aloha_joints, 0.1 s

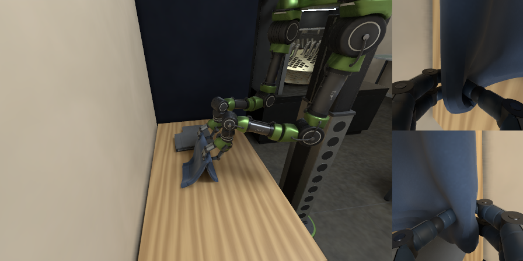R joints -21 3 100 -2 -98 21, 564 -75 167, 71 0 -71, 71 0 71, 6, tips 0 -10 142, 12 13 146, -12 13 146. L joints -15 1 102 -1 -98 15, 562 122 166, 71 0 -71, -71 0 -71, 5, tips 0 9 142, 12 -14 146, -12 -13 145. Torso joints 766. Base. Camera 665 829 761, -7 -86 -51, -99 10 -4
[-0.262, 0.013, 1.787, -0.025, -1.714, 0.259, 0.04, 0.000, 0.009, 0.142, 0.012, -0.014, 0.146, -0.012, -0.013, 0.145, -0.369, 0.055, 1.743, -0.031, -1.712, 0.360, 0.05, 0.000, -0.010, 0.142, 0.012, 0.013, 0.146, -0.012, 0.013, 0.146, 0.766, 0.000, 0.000, 0.000]

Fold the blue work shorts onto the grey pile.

[-0.273, -0.012, 1.867, -0.052, -1.686, 0.264, 0.00, 0.000, -0.004, 0.135, 0.012, 0.001, 0.140, -0.012, 0.000, 0.140, -0.382, 0.027, 1.824, -0.065, -1.684, 0.366, 0.00, 0.000, 0.005, 0.135, 0.012, -0.002, 0.140, -0.012, -0.001, 0.139, 0.766, 0.000, 0.000, 0.000]
